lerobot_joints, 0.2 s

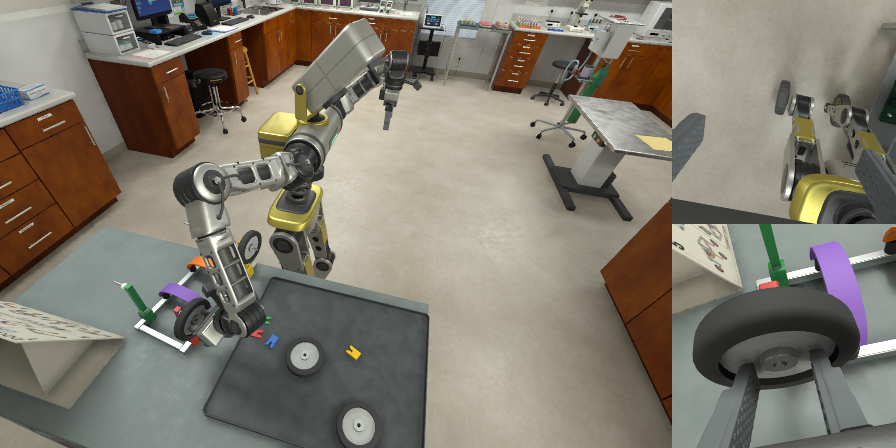R joints 42 122 -100 98 -86 86 -19, -82 -593 156, -78 13 -62, 16 99 0, 38. L joints 117 65 -73 128 -53 113 -107, 267 241 388, 0 0 -100, 0 -100 0, 110. Torso joints 478. Base. Camera 317 -923 883, -14 73 -67, 97 23 5
{"right_j1.pos": 41.6, "right_j2.pos": 122.3, "right_j3.pos": -100.3, "right_j4.pos": 97.7, "right_j5.pos": -86.1, "right_j6.pos": 85.8, "right_j7.pos": -19.1, "right_grip.pos": 34, "left_j1.pos": 116.8, "left_j2.pos": 65.1, "left_j3.pos": -73.0, "left_j4.pos": 128.2, "left_j5.pos": -53.0, "left_j6.pos": 113.2, "left_j7.pos": -107.2, "left_grip.pos": 100, "t1.pos": 478.3, "forward.pos": 0.0, "left.pos": 0.0, "turn_left.pos": 0.0}

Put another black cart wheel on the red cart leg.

{"right_j1.pos": 41.4, "right_j2.pos": 123.6, "right_j3.pos": -101.9, "right_j4.pos": 98.4, "right_j5.pos": -86.4, "right_j6.pos": 84.1, "right_j7.pos": -19.8, "right_grip.pos": 35, "left_j1.pos": 116.8, "left_j2.pos": 65.1, "left_j3.pos": -73.0, "left_j4.pos": 128.2, "left_j5.pos": -53.0, "left_j6.pos": 113.2, "left_j7.pos": -107.2, "left_grip.pos": 100, "t1.pos": 478.3, "forward.pos": 0.0, "left.pos": 0.0, "turn_left.pos": 0.0}
